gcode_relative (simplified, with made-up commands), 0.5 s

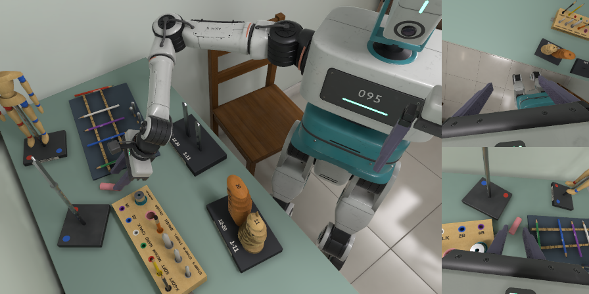R 475 -529 60, 29 -49 -82, -67 -72 19, 41. L 349 128 417, 0 0 -100, 0 -100 0, 128. Base. Camera 761 -12 884, -52 -31 -80, -51 86 0

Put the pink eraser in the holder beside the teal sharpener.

T1 G91 G1 X-1.8 Y7.1 Z0.7 A-1.3 B-12.7 C-15.9 S31.4
